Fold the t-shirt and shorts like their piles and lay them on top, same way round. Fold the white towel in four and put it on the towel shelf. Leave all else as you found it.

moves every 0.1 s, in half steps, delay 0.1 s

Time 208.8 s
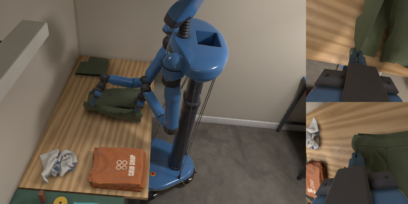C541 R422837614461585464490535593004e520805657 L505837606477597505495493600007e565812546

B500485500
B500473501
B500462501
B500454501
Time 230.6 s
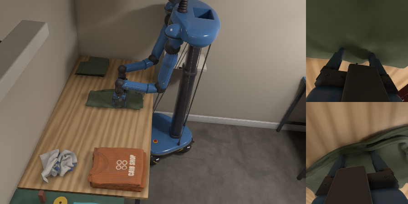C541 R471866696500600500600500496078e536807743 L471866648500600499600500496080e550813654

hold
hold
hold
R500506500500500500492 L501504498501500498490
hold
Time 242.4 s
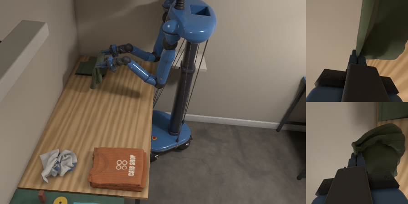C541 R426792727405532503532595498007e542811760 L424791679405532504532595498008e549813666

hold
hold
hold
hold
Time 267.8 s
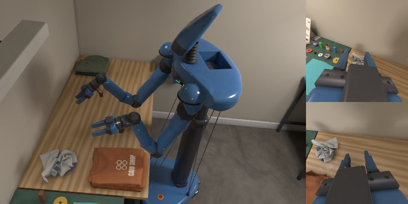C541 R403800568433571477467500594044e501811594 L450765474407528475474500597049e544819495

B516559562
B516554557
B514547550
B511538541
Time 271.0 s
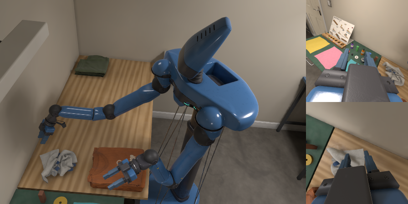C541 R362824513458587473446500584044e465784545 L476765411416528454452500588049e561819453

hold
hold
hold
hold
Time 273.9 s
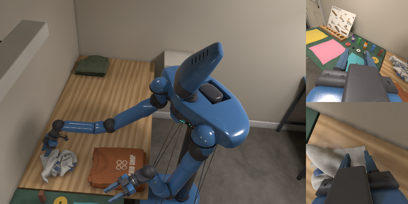C541 R362856513458587473446500584044e465815545 L476796411416528454452500588049e561850453

hold
R496510498
R496520495
R494522494
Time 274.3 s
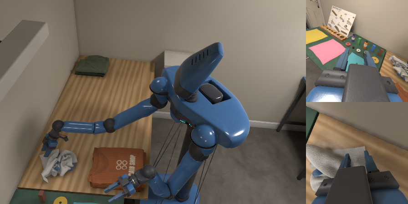C541 R362857512458587473446500584044e465814545 L476796411416528454452500588049e561850453

R494520494
R496520495
R496520498
R496516498
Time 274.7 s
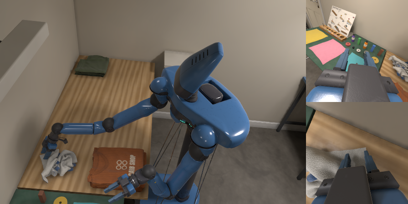C541 R361862511458587473446500584044e464813544 L476796411416528454452500588049e561850453

R496516498
R496514498
R498510499
hold
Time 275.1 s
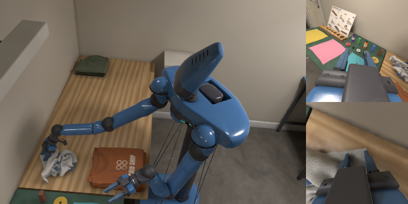C541 R360865511458586473446500584044e463811544 L476796411416528454452500588049e561850453

hold
R500508500500500500497
hold
R502508501501500498497
R500508500501500498497
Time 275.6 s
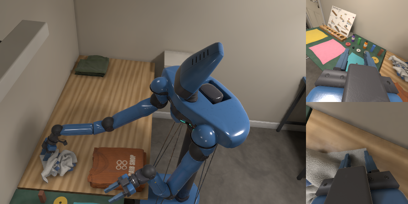C541 R360865511457586473446500584044e463811544 L477796411416528454452500588049e561850453

R500508500500500500497
R502506501500500500497
hold
hold
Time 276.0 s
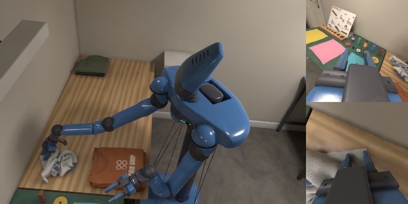C541 R360865511457586473446500584038e463811544 L476796411416528454452500588049e561850453

R502508501501500498497
hold
R502508501501500498497
hold
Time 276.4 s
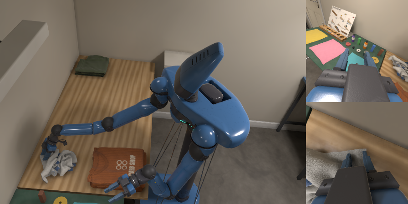C541 R360865511457586473446500584035e463810544 L477796411416528454452500588049e561850453

hold
R501506503500500500497
hold
hold
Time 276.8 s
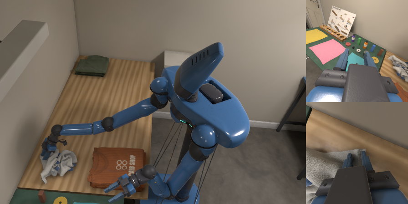C541 R360865511457586473446500584030e463811544 L476796411416528454452500588049e561850453

hold
hold
hold
hold
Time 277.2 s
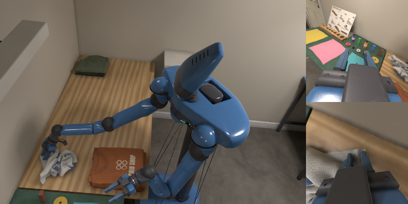C541 R360865511457586473446500584030e463811544 L476796411416528454452500588049e561850453

hold
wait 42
R501508503501500498494
hold
R498508504
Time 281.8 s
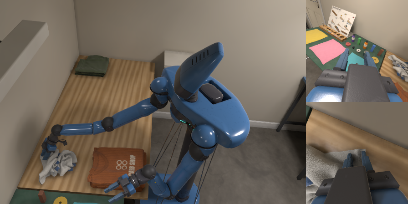C541 R360865511458586473446500584030e463810544 L476796411416528454452500588049e561850453

hold
hold
hold
R501508503500500500495
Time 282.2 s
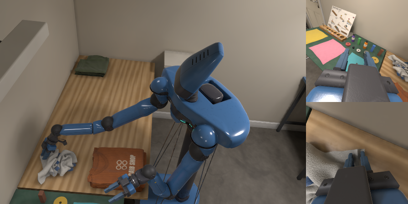C541 R359865511458586473446500584024e462810544 L477796411416528454452500588049e561850453

hold
R501508503501500498497
R501508503501500498490
hold
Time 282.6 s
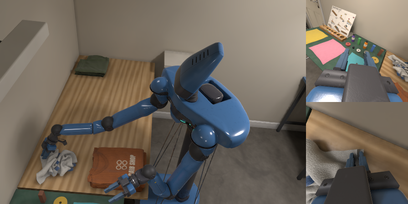C541 R359865511458586473446500584010e462810544 L476796411416528454452500588049e561850453

R502508501501500498504
R501508503
hold
hold
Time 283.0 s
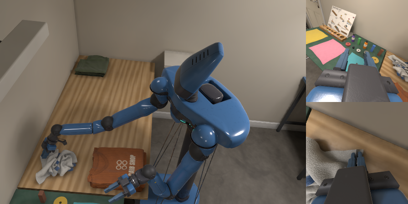C541 R359865511458586473446500584012e462810544 L476796411416528454452500588049e561850453

R501508503500500500494
R501508503500500500494
R501508503501500498494
hold
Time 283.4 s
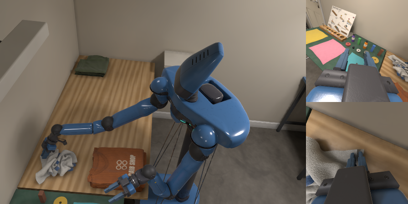C541 R359865512458586473446500584008e462810544 L477796411416528454452500588049e561850453

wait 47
R501508503
R500508504
hold
hold
hold
R500504504 L498498499
R500498504e502494501 L498492499e500492500
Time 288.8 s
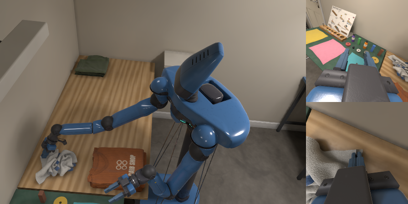C541 R359865512458586472446500584005e462809544 L477796411416528454452500588049e561850453

R499488502e502482501 L499482502e502482501
R499476502e500472500 L499472502e504472502
R502462501e500466500 L502464501e502464501
R502454501e502464501 L503456499e498458499
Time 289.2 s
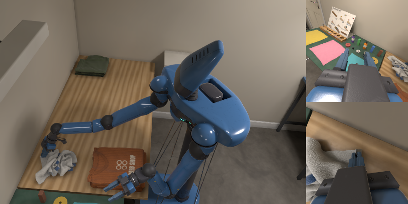C541 R359862512458587473446500584005e462806544 L476793411416528454452500588049e561846453

R500450500e502462501 L503450499e491456495
R500454500e500462500 L500454500e495458497
R500458500e500462500 L499458502e498460499
R500464500e500462500 L500464500e502462501
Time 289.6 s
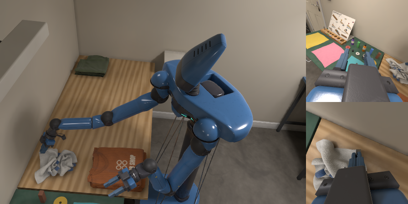C541 R359852512458587473446500584005e462797544 L476782410416527454452500588049e560837452

R500462500e500464500 L500462500e502462501
R502462501e502464501 L500464500e502462501
R502460501e502464501 L502462501e502462501
R500462500e500462500 L502462501e502462501
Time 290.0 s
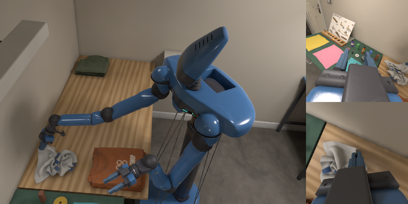C541 R359842512458587473446500584005e462787544 L476773411416528454452500588049e560826452

R500462500e500462500 L500462500e502462501
R500460500e500462500 L500460500e500460500
R500460500e500462500 L500460500e500460500
R500462500e500462500 L502462501e502462501
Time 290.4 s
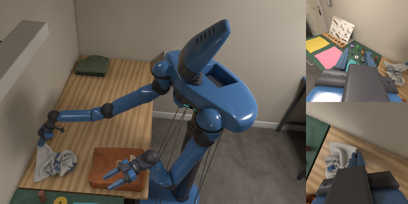C541 R359833512458587473446500584005e462778544 L476764411416528454452500588049e559817452

R500464500e500464500 L502464501e504464502
R500464500e502464501 L500464500e502464501
R500460500e502464501 L500462500e500462500
R502462501e502464501 L501462498e502462501
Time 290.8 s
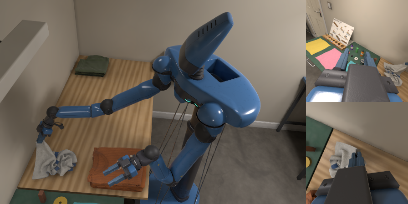C541 R359826512458587473446500584005e462771544 L476757411416528454452500588049e560811452

R502462501e502462501 L503462499e502462501
R500462500e500462500 L502462501e502462501
R500460500e500462500 L500460500e500462500
R500460500e500462500 L500460500e500460500
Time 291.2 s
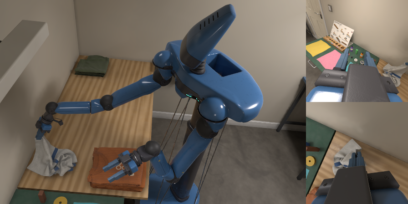C541 R359818512458587473446500584005e462763544 L476748411416528454452500588049e560803452

R500460500e500462500 L500460500e500460500
R500462500e500462500 L502462501e502462501
R502464501e502464501 L502464501e504464502
R502466501e500462500 L500468500e507464504
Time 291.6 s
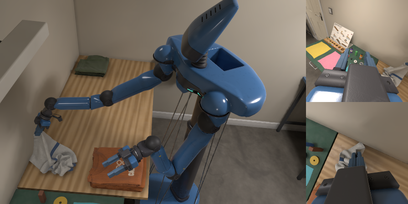C541 R359809512458587473446500584005e462754544 L476739410416528454452500588049e560794452

R500474500e500462500 L500476500e512468507
R500484500e500476500 L502484501e509480505
hold
L500498500
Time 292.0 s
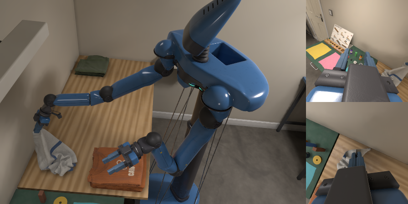C541 R359803512458587473446500584005e462747544 L476734411416528454452500588049e562788453

hold
hold
hold
hold
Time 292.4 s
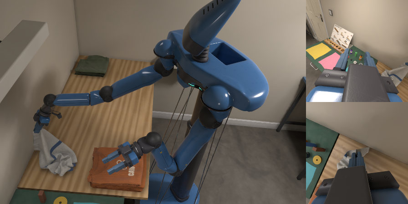C541 R359804512458587473446500584005e462747544 L476734411416528454452500588049e561788453

hold
hold
hold
hold
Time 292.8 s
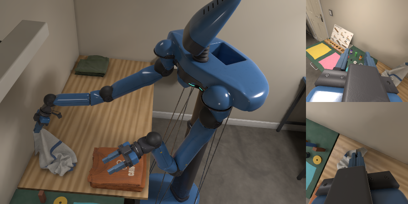C541 R359803512458587473446500584005e462747544 L476734411416528454452500588049e561788453

hold
hold
hold
hold
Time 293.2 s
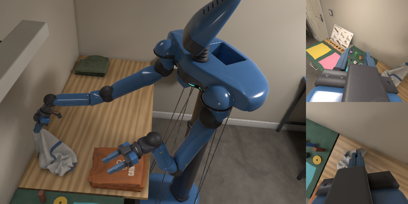C541 R359804512458587473446500584005e462747544 L476734411416528454452500588049e561788453

hold
R507474504496500507500
R514448508492502514500
R520438509489502517500
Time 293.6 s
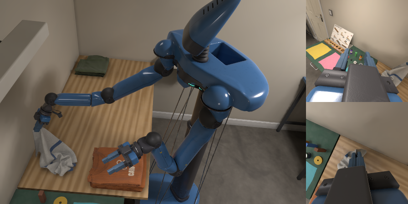C541 R360798513454584471447500584005e466754546 L476734410416528454452500588049e561788453

R521432507489502517500
R524430506489502517500
R523430503489500517500
R524430501489500517500
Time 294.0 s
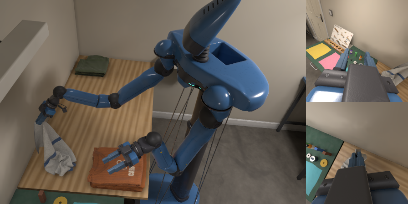C541 R365785514444575466448500585005e472762548 L476734411416528454452500588049e561788453

R524428501491502518500
R526428502491502518500
R527426501489502517500
R530424500489502517500
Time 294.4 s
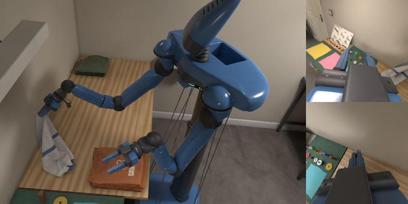C541 R370769515434564461449499586005e478769549 L476734410416528454452500588049e561788453

R530422498490502515500
R533420497490502515500
R535416494492500516500
R538414493492500516500
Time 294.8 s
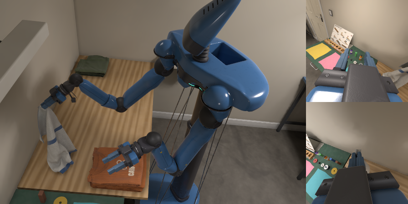C541 R379749514426551457450500587005e481772550 L476734411416528454452500588049e561788453

R540416494492502516500
R538418493492502516500
R538418493490502515500
R536420492490502515500
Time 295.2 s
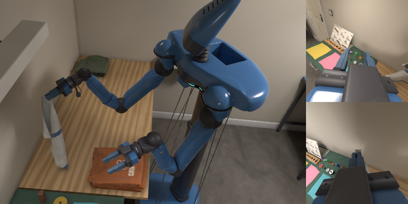C541 R386733513420540455451500587005e482772549 L476734411416528454452500588049e561788453

R533424493492500516500
R532428492492500514500
R532432490494502511500
R531434489494502511500
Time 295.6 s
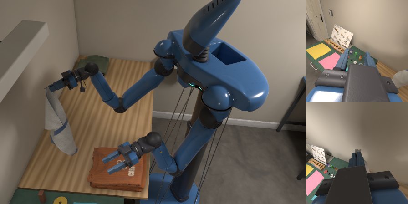C541 R394716511416529454452500588005e480770547 L476734411416528454452500588049e561788453

R529436488494500511500
R527440487495500509500
R525440486495500509500
R526442485494500511500
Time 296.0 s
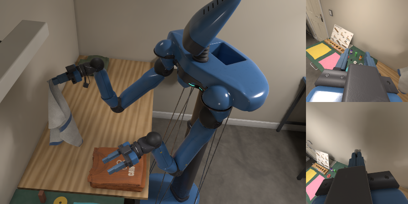C541 R400702508414521454453500588005e477766543 L476734411416528454452500588049e561788453

R526444482494502511500
R525446484495502509500
R525450484495500509500
R516468488496500507500
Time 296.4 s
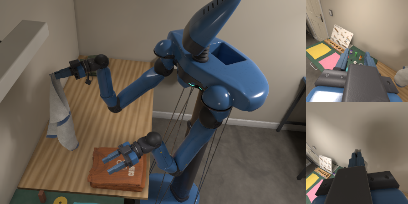C541 R406689504412511454453500588005e473760537 L476734410416528454452500588049e561788453

hold
hold
hold
hold
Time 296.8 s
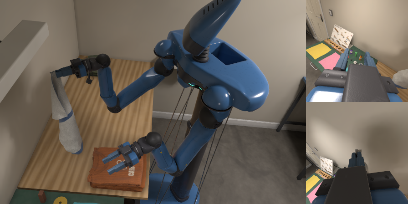C541 R407688503412510454453500588005e473760536 L476734410416528454452500588049e561788453

R502498501
hold
hold
B498496495
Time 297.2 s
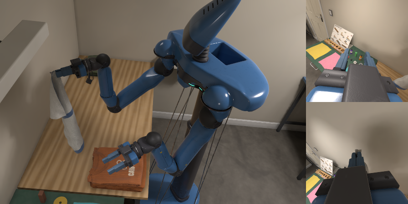C541 R407687503412510453453500588005e473760536 L476734411416528454452500588049e561788453

B496489486
B492482477
B489475468
B486469460
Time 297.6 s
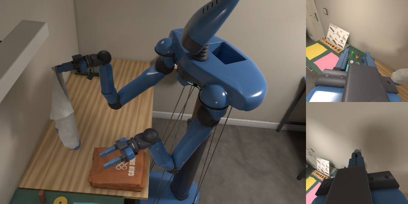C541 R406687517410510458458499591005e474760545 L470734421413528458457499590049e558788458

B484464454
B481460448
B480458444
B479457442
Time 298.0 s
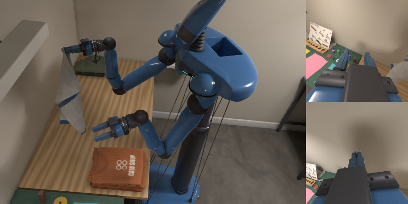C541 R406688564404510472472500596005e477760578 L455734459408528472471500596049e549788480

B479456443
B480457444
B481460446
B482463451
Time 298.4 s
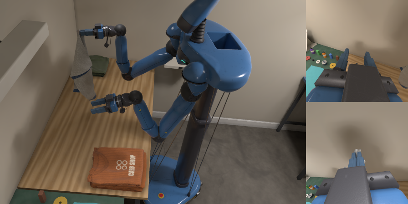C541 R418688622401510491491500600005e492760626 L445734510404528490490500599049e540788515

B485467457
B488473465
B491480473
B494487483
